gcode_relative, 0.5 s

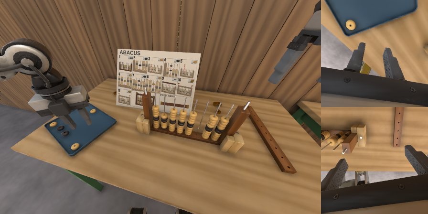R 369 -330 286, 0 0 -100, 0 -100 0, 110. L 355 273 126, 0 -1 -100, 40 -91 1, 36. Base. Head 1 41. Camera 124 2 401, 76 1 -66, 2 -100 0

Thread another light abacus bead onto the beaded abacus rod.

T2 G91 G1 X-16.1 Y60.3 Z-61.1 A0.0 B-0.1 C-5.9 S35.6
